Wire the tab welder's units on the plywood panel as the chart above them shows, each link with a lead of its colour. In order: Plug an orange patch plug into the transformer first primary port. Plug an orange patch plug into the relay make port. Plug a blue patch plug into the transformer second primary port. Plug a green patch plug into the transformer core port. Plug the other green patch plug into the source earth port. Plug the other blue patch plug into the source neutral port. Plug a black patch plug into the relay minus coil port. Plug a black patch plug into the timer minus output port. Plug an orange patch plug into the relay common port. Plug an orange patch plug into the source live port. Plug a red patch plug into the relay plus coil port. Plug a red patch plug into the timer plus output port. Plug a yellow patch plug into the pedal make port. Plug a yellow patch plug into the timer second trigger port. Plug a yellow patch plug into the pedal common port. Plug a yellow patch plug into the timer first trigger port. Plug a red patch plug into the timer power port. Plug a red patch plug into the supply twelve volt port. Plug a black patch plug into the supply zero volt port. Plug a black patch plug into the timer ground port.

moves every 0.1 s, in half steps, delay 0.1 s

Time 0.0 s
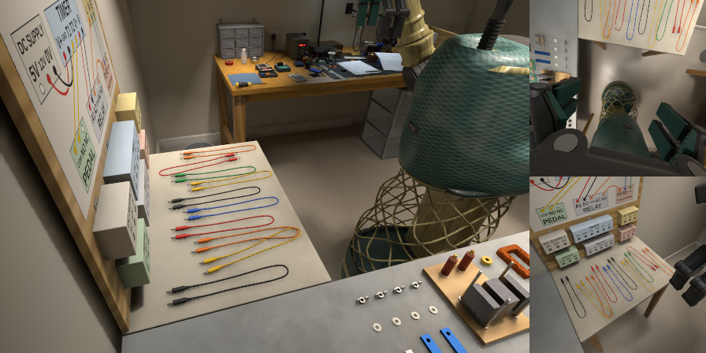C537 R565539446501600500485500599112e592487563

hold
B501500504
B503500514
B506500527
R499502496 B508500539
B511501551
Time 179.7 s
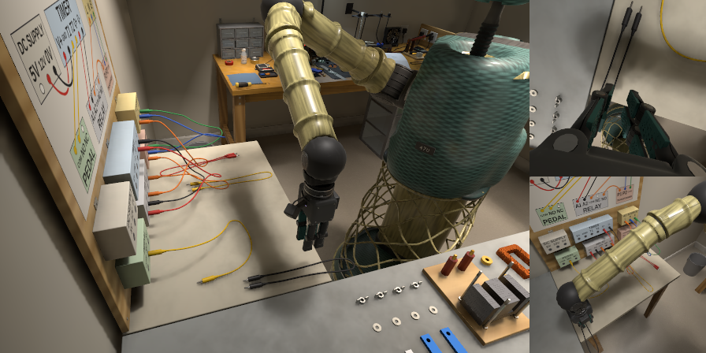C537 R524640378501600500466500594028e510536488

R382498471499494503540e482536495
R382502471499494503530e483540490
R384508475499494503500e484542484
R397526476498496501500e485546478
R414542481e488546475
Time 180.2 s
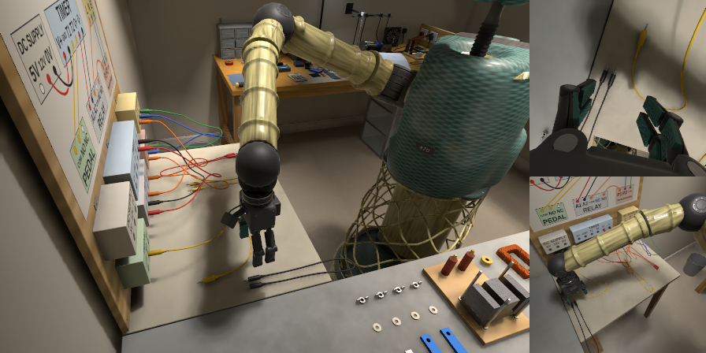C537 R493642371501600500461500592078e505548485

R451552488499498503500e491538480
R485550496e494526487
R502530499
hold
hold
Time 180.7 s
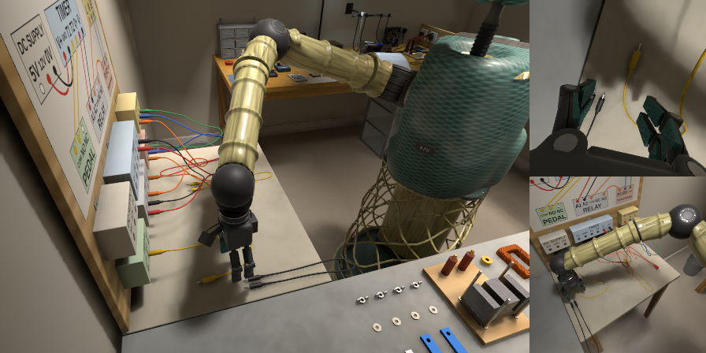C537 R487652370500600500461500592078e504554482

hold
hold
R482502495500502500460
R463506491500502500460
R449510489500504500460
R444516489500504500462
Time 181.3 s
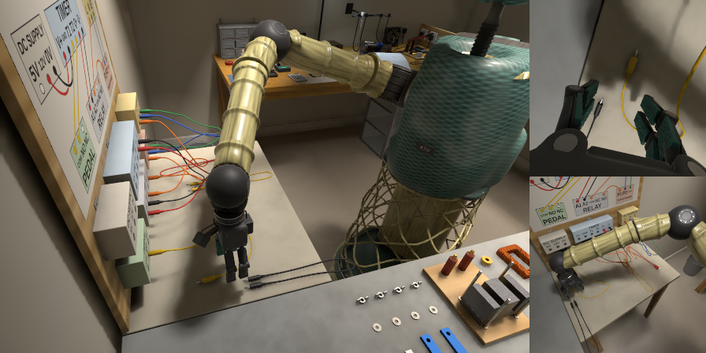C537 R481653368500600500462500592047e504557480

R458528492500504500500e494534485
R475538495e494534487
R489538498e496524491
R497528499e497514495
R503518501e498508497
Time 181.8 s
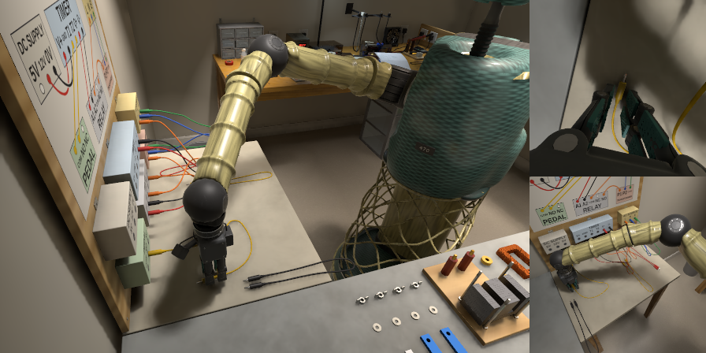C537 R473661367500600500464500593022e502564477

R503514501e499506498
Re499504498
R500506500
hold
hold
R500506500501500502490
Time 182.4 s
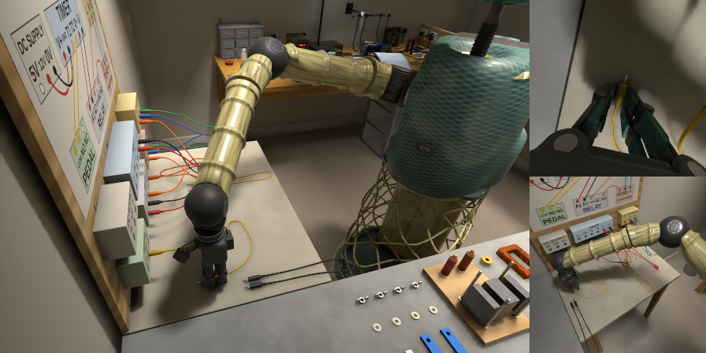C537 R473663367500600500464500593022e502565476

R500506500501500502490
R500506500500500500490
R499504503500500500488
hold
R500504500
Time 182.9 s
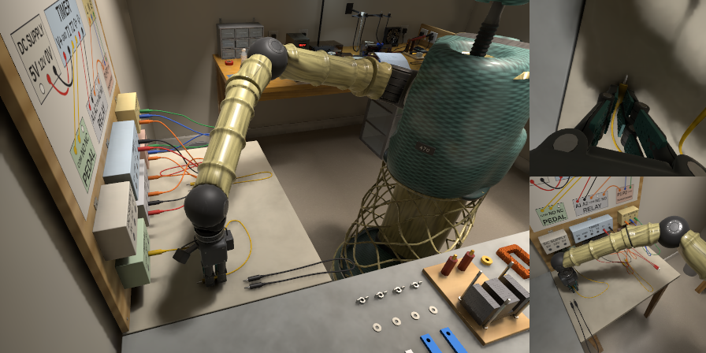C537 R473663367500600500464500593010e502565476

hold
R500504500
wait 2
R501480502
R503452505
R505420514498502501500e502458528
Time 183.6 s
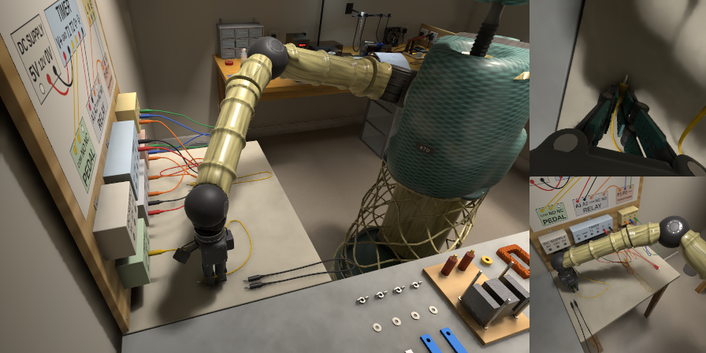C537 R473660367500600500464500593010e503562477

R503406529e500448543
R498402550500502500500e497444560
R493404565502504499500e496446573
R490410574e496450580
R489412580502502499500e498454583
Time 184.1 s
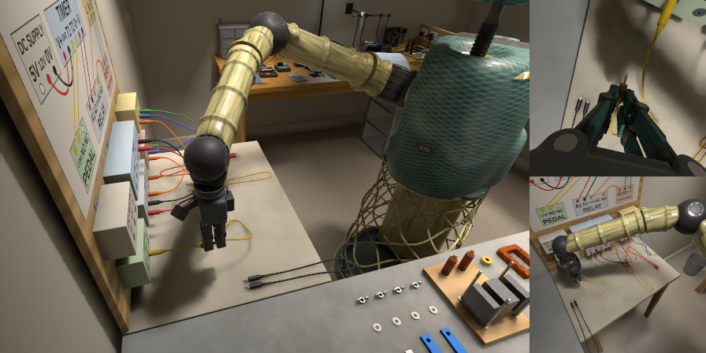C537 R472635379499600499467500594010e502547495

R487416584502502499500e501458587
R484418583500504500500e502462585
R480420584e502468585
R475424587503502501500e504474582
R463432588503502501500e504482577
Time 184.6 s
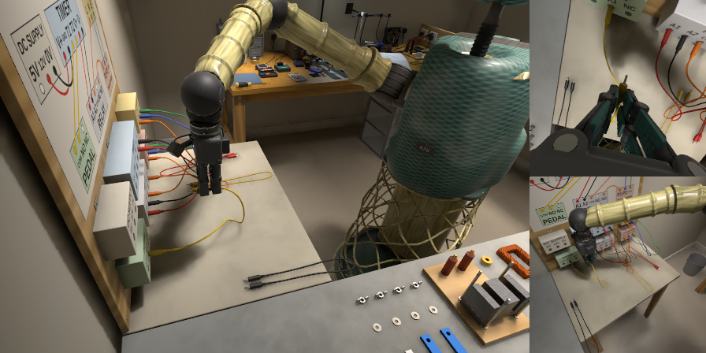C537 R468613402498600499468501595010e503537519

R450442587502504499500e502492571
R429468577502504499500e497506553
R413496564e490518531
R409522544e485528510
R416536526501502502500e484530494
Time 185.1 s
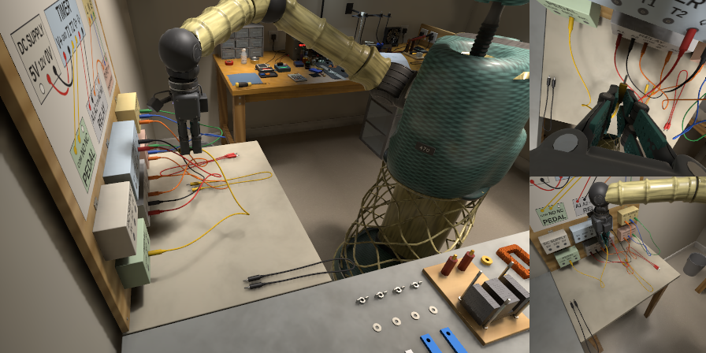C537 R450604422499600499471501596010e501540531

R433534509
R455520494
R477510491
hold
hold
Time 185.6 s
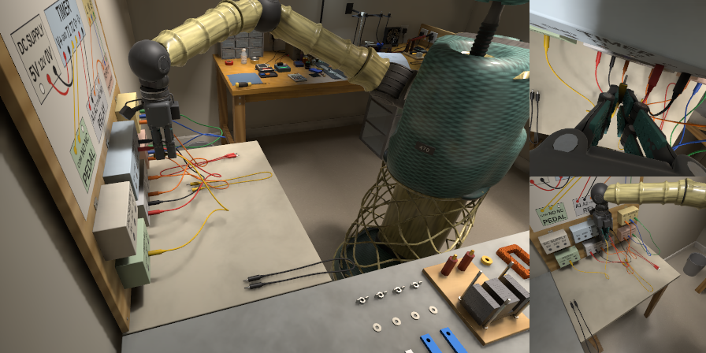C537 R437610424498600500472500596010e499544527

hold
hold
hold
R502498499
hold
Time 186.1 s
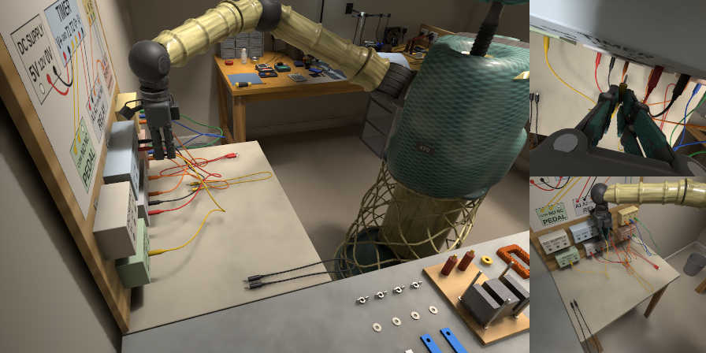C537 R437610424498600500472500596010e499544527

hold
hold
hold
hold
R503498498
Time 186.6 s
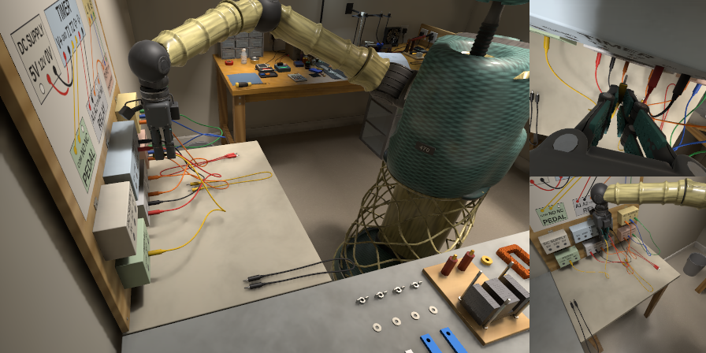C537 R437610424498600499472500596010e499544527

hold
R502498499
hold
hold
hold
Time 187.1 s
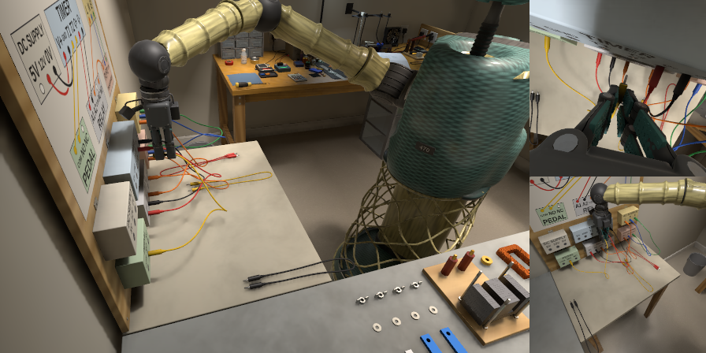C537 R437610424498600499472500596010e499543527

R492498498
R482498495
R478498493
R480498492
R484498494
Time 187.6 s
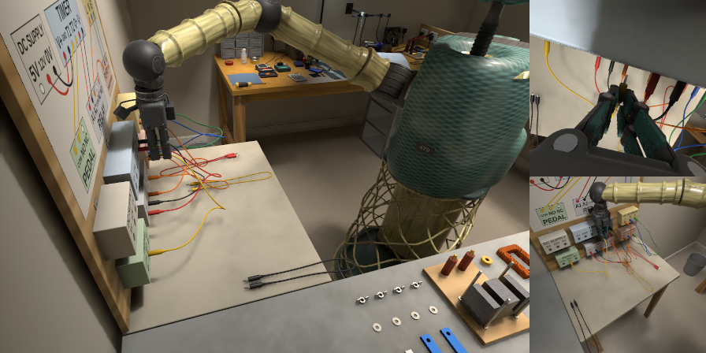C537 R433610422499600500471500596010e499544523

R488498496
R491498497
R492500496
R493500497
hold
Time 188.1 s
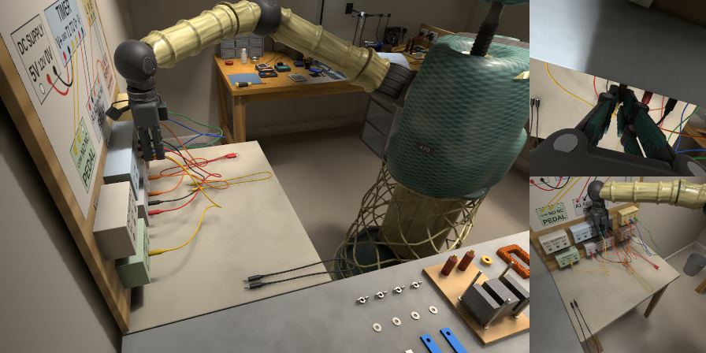C537 R430610422498600500471500596010e499545521

hold
hold
R494500499
R491500497
R488500496
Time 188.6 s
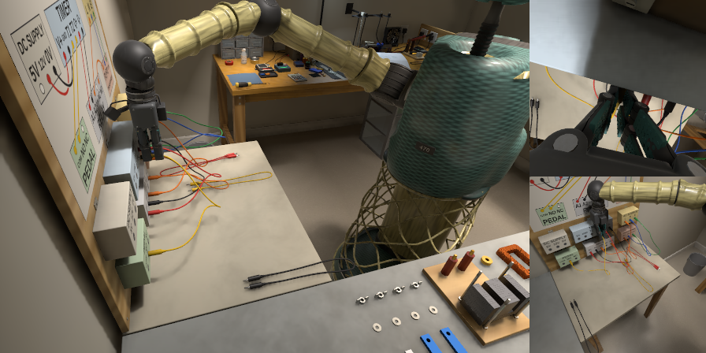C537 R429610421498600500471500596010e499546520

R485500496e497510492
R485500496
R485500496
hold
hold
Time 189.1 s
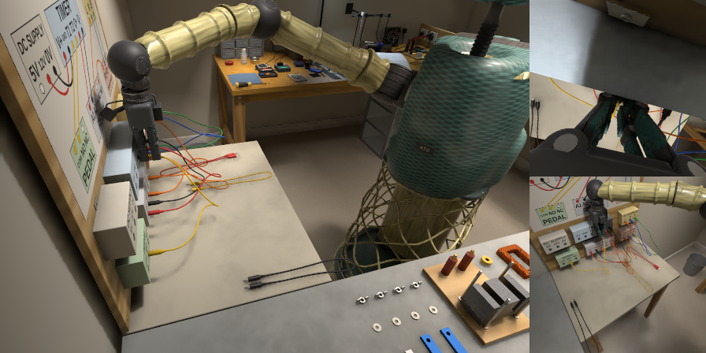C537 R428610421500600500471500596010e498547518

R494500499
R500500500498500504514
R500500500499500503500
R500500500
hold
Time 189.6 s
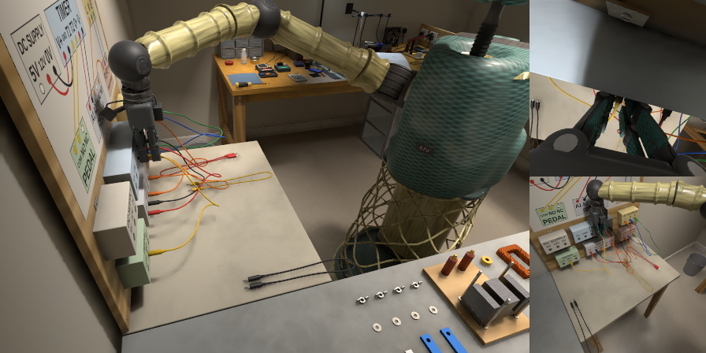C537 R427610421499600500471500596025e498547519

R503498501
hold
hold
hold
hold
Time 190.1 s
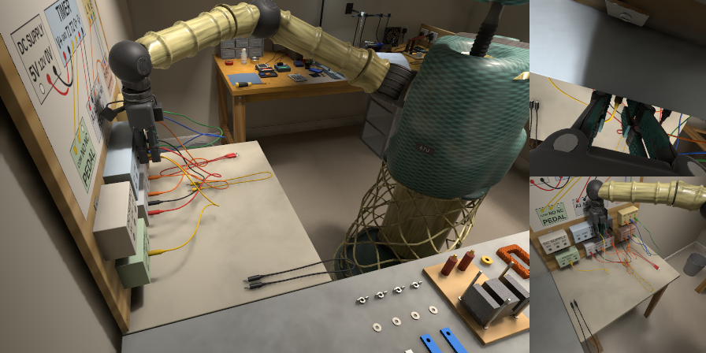C537 R427610421498600500471500596025e498546519

R512476504
R526458509
R557458524e511472555
R589476539e511474584
R605494548e513478595
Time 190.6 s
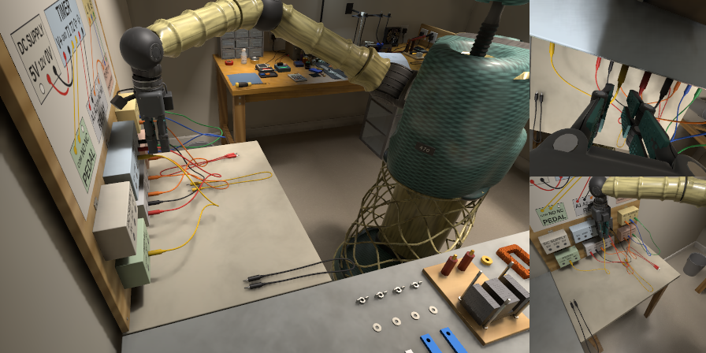C537 R439603426498600500471500596025e501541531

R607508551e514486592
R605524552e513498590
R602538554e509510585
R599550556e506518580
R591556556e506522576
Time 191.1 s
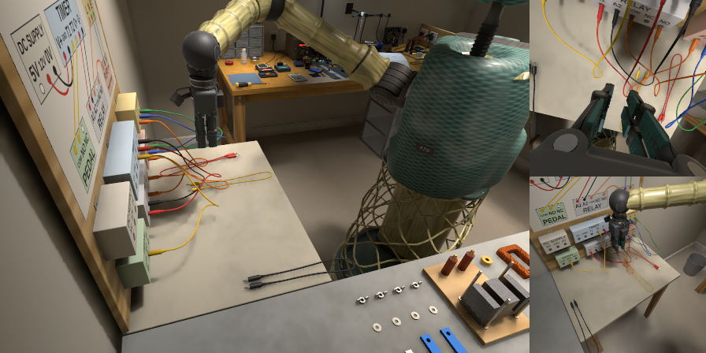C537 R467610441497600499471500596025e504541555

R589564556e505528569
R586568555502500496540e504534567
R583570555502500496540e504538563
R581572556501500497540e504540560
R581574556501500497537e504544560
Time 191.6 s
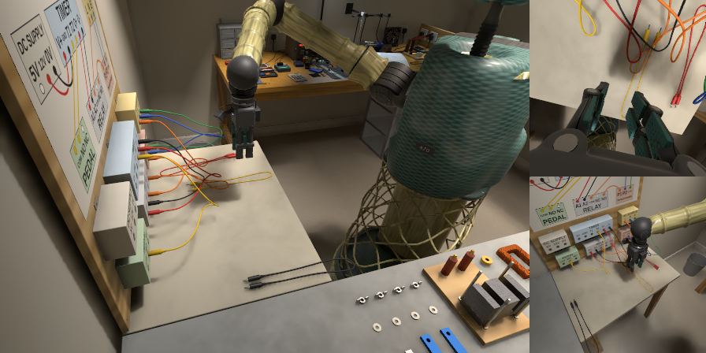C537 R490629456498600500472500596065e506550574

R579574555e505544554
R572574550501500497500e504544545
R562570542e502542535
R542560527
R521548513
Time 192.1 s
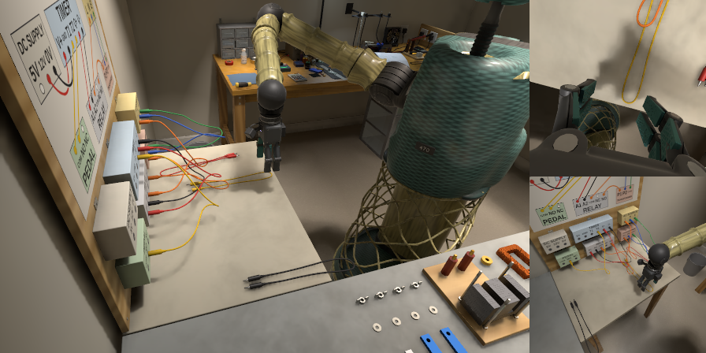C537 R508648468499600500472500596078e507561585

R508526504
hold
R503500501
hold
hold
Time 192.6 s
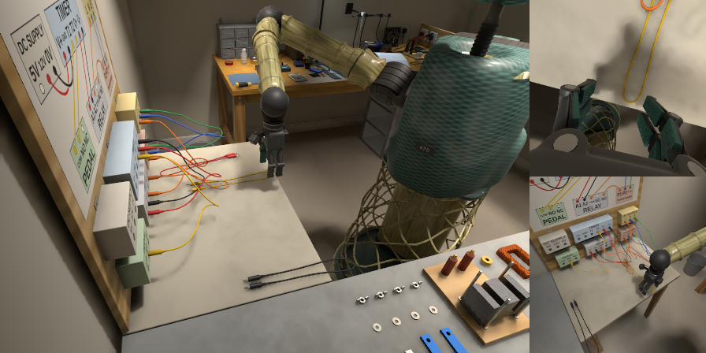C537 R509652469500600500472500596078e506562585

hold
R483500497500500500460
R466504496500500500460
R453510495500500500460
R451516495500500500460
R463526496500500500476e492512491
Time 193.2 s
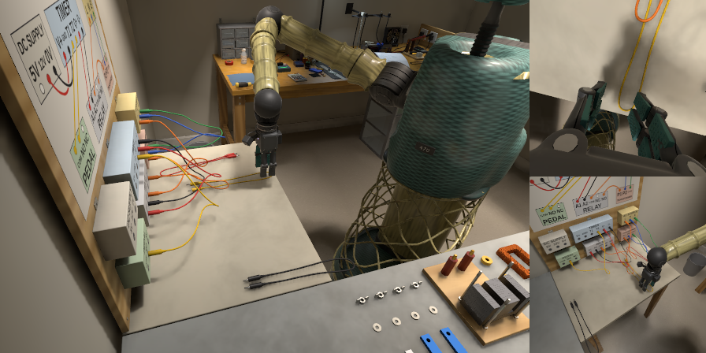C537 R501654468500600500472500596030e506562583

R483536497
R497536499
R500526500
R502516499
R502512499
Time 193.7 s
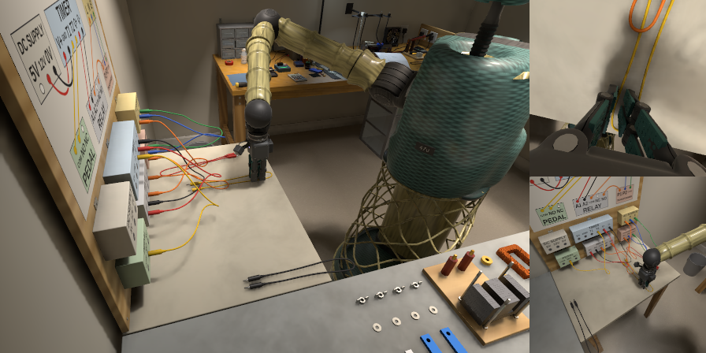C537 R497662468500600500471500596014e504564581

hold
hold
R500504500500500500493
R500504500500500500493
R500504500501500502494
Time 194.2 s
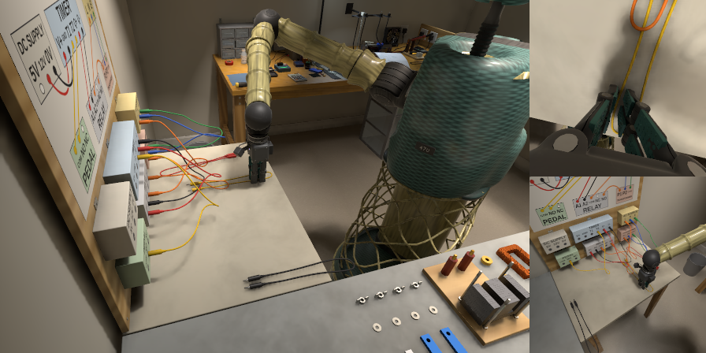C537 R497663468500600500471500596004e504564581

R502502499501500502495
hold
hold
hold
hold
R525494505
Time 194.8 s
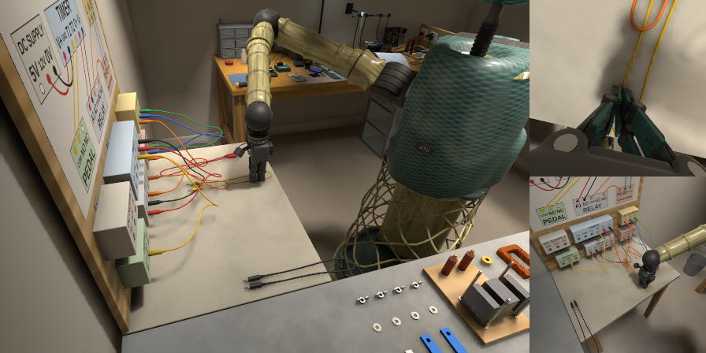C537 R497663468500600501471499596003e504564580

R551488511
R571488515e508508526
R582494517e507510524
R586500519e506510515
R584500518
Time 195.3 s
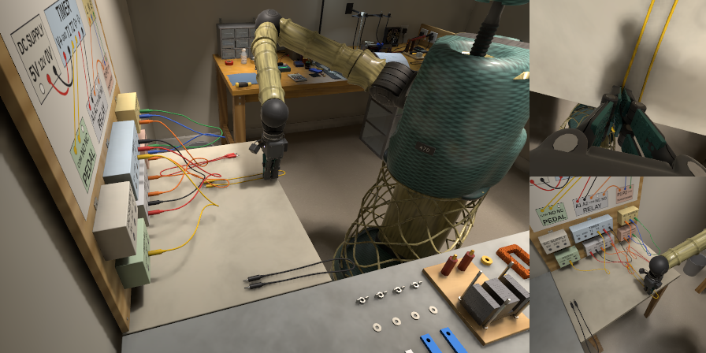C537 R513661471499600500471499596003e506566585

R586500517
R585502515499500498500
R571504512
R550504510501500497524
R527502504
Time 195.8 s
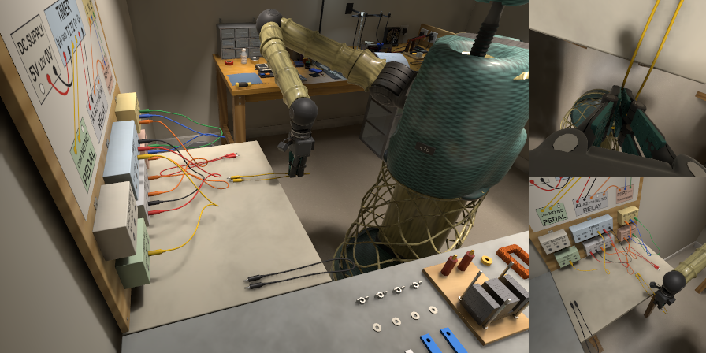C537 R534662476499600500471500596004e506564585

hold
R502500499500500500500
hold
hold
R500498500
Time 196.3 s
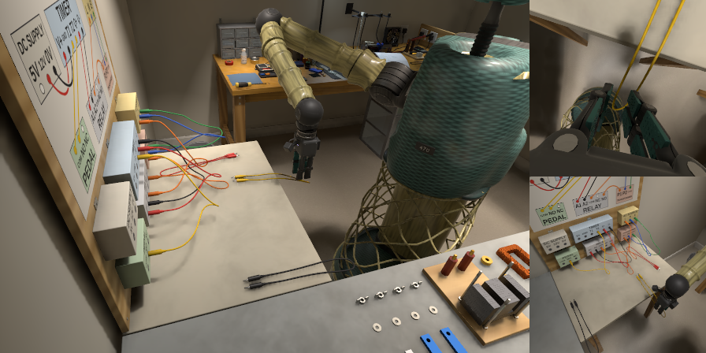C537 R537662476500600500472500596028e506564585

hold
hold
hold
hold
hold
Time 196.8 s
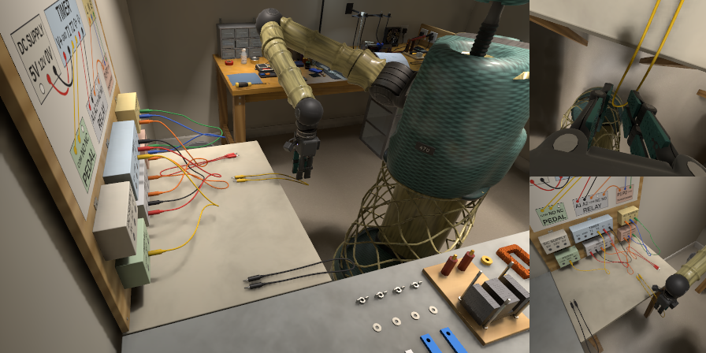C537 R536662476500600500472500596028e506564585

hold
hold
hold
hold
hold
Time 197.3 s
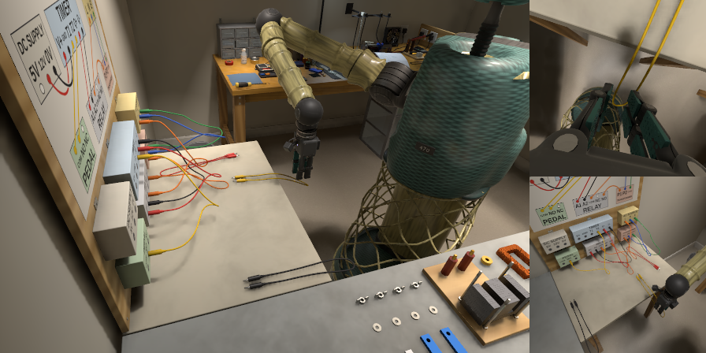C537 R536662476500600500472500596028e506564585

hold
hold
hold
hold
hold
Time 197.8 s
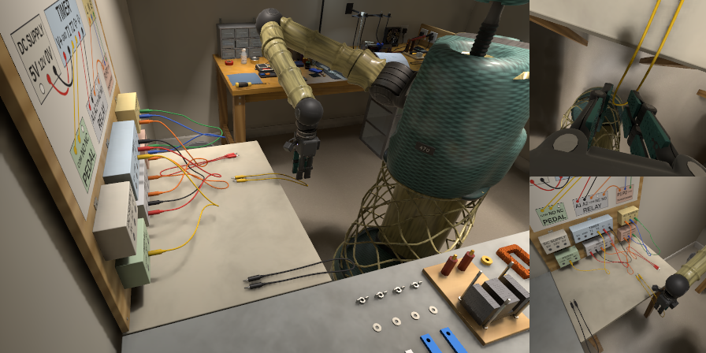C537 R536662476500600500472500596028e506564585

hold
R498472497500500500497e505500511
R491444494500500500540e511494519
R469428490500504500540e513488520
R441430484500508500540e513484513
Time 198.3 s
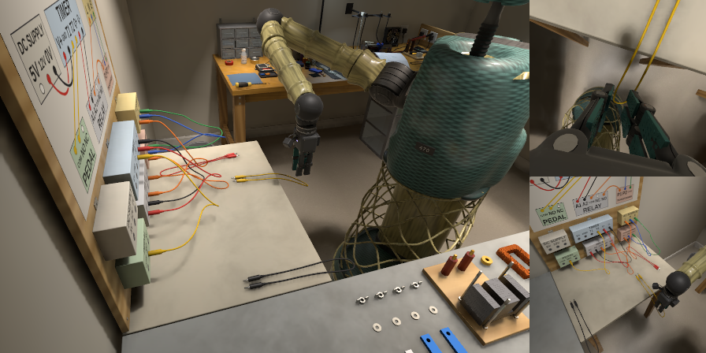C537 R535654475500600500472500596039e508563588

R410450474502508499527e504484499
R388476467502508499500e494486480
R384498465501510502500e488488472
R397510469501510502500e486488466
R433526480
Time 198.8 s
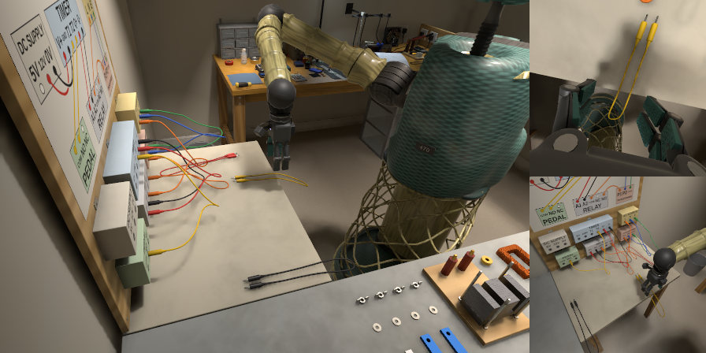C537 R508646468501600500480500598078e507560584

R469538490
R491528497
R499510498
hold
hold
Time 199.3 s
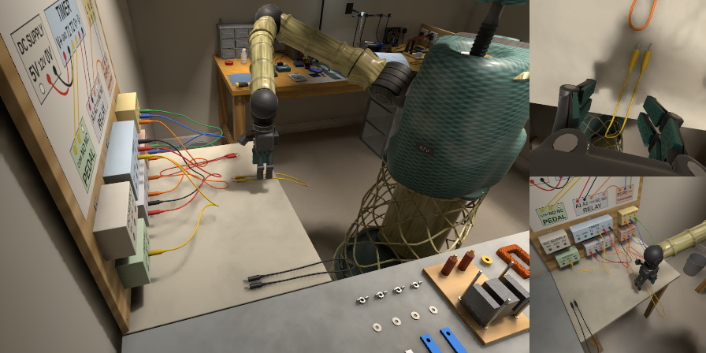C537 R501652466500600501481500598078e505560581

hold
R483506504500502500460
R470514506500502500460
R473530504500502500460
R484542501498502501460e493516497
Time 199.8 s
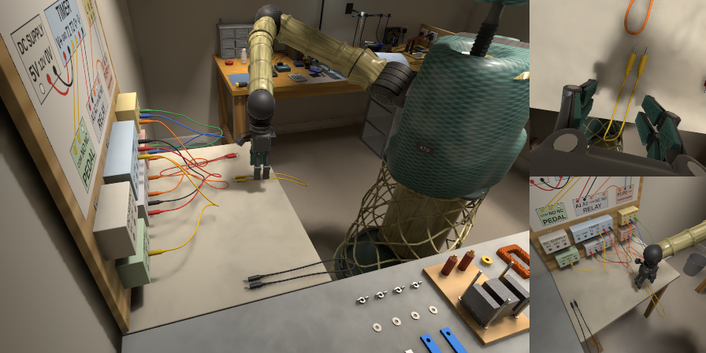C537 R497654467500600500482500598053e505561581

R496538501498502501473e493518497
R501528502
R502518499
R502510499501500502508
R502504499
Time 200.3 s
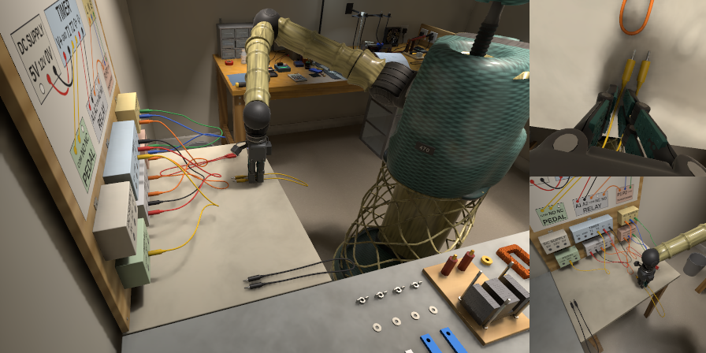C537 R496662467500600500483500599013e503563579

hold
hold
R497502499
R487502499
R474502498
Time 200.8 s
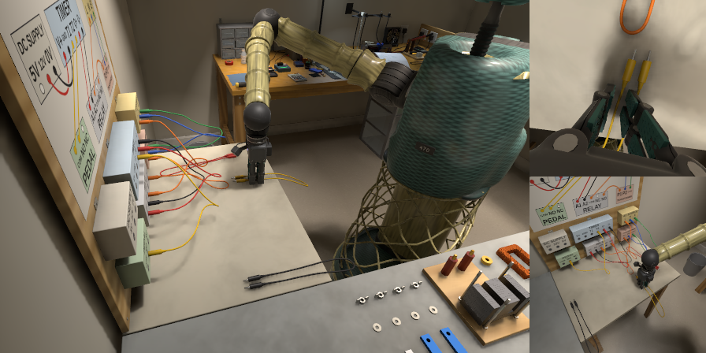C537 R495662467500600500483500599021e503563579

R479504497
R492506498500500500500
hold
hold
hold
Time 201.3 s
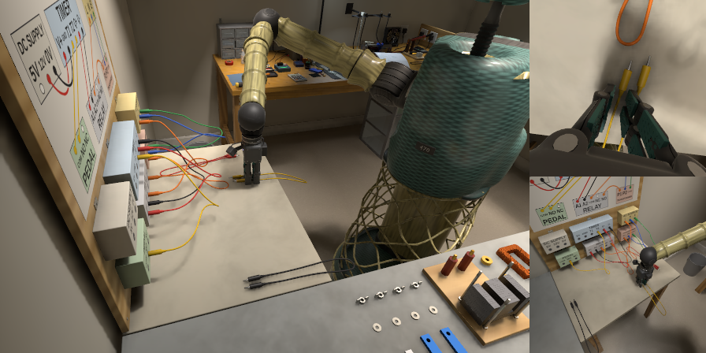C537 R492663466500600500483500599021e503563579

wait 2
R500506500501500502490
R500506500501500502490
R500506500500500500490
R500504500498500501494
R500504500499500503494
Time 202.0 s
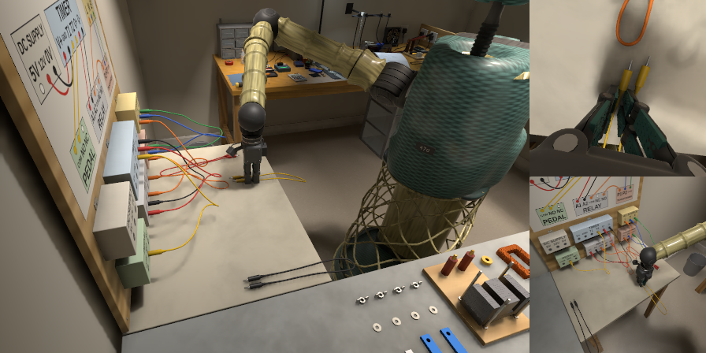C537 R492663466501600500483500599011e503563579

R500504500501500502495
hold
hold
hold
hold
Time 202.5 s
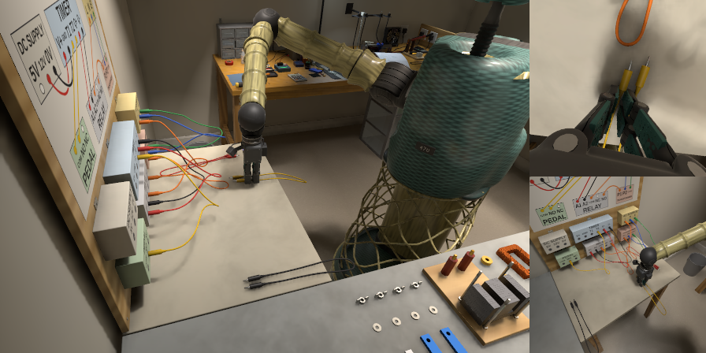C537 R492663466500600500484500599010e503563579

hold
R503480501
R504452495500498500500e507492510
R502428474500496500500e504474488
R497422446e497454456
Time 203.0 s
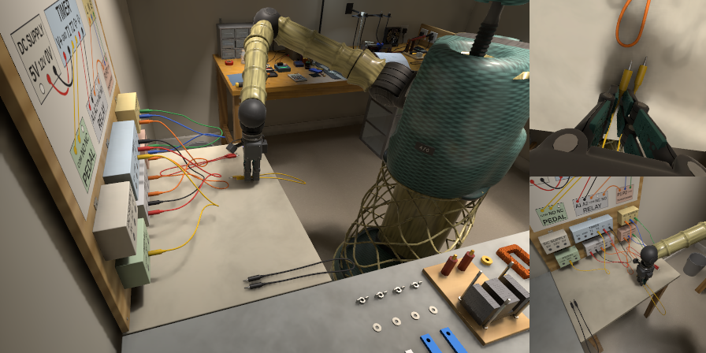C537 R492656466500600500483500598010e504560579

R489436416501498502500e488442419
R484454395501496502500e484444395
R481464387e486454386
R480470385498496501500e489464387
R479474384e491472387
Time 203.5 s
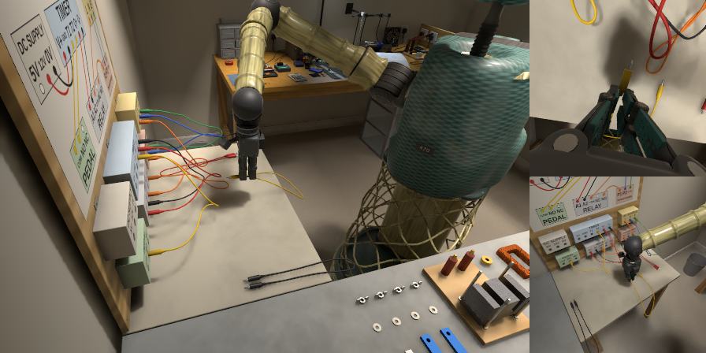C537 R488642440499600501480499598010e500547551

R478476382497496502500e494480388
R476478383498496501500e497488389
R476480383498496501500e500494389
R476482383497496502500e504498391
R475482384498496504500e506504392
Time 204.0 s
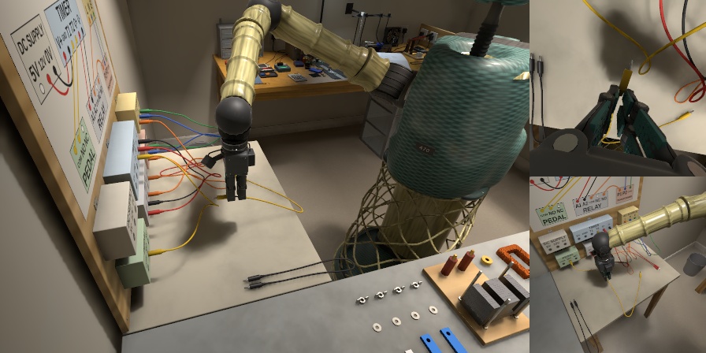C537 R482636408499600501476499597010e500544519

R473484385498496504500e510510390
R469490386498496501500e513518390
R459500390498496501500e514530389
R452512397e513542395
R448538419498498504500e508552412
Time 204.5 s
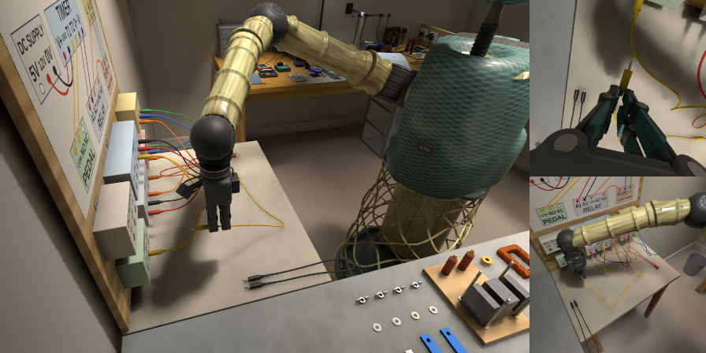C537 R473633377499600500472499596010e503551488

R447558444e504554435
R451550470e500546457
R458530488
R474512498
hold
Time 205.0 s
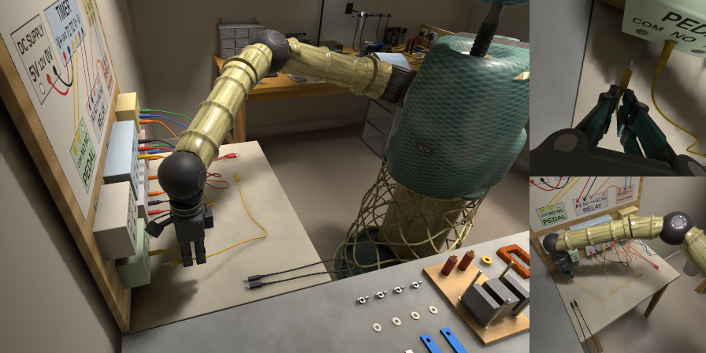C537 R461644366498600500472500596010e504561476

hold
hold
hold
hold
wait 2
R489498495
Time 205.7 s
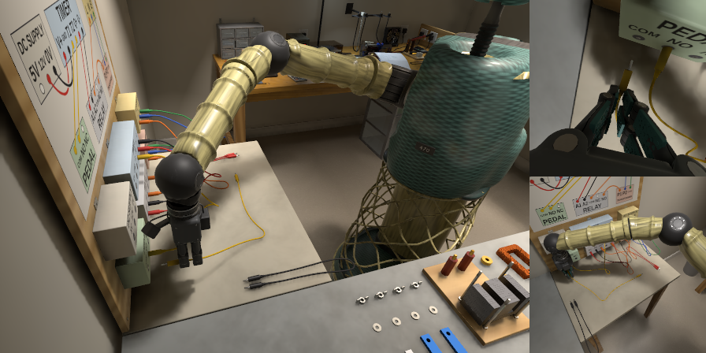C537 R461644366498600499472500596010e504561476

R477496491
R474498491
R478500493
R482500495
R487498495
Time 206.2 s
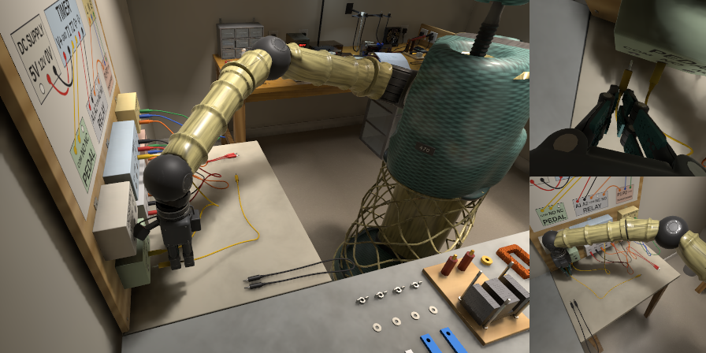C537 R455644364498600499472500596010e504564472

R489498495
R491498497
R494500499
hold
hold
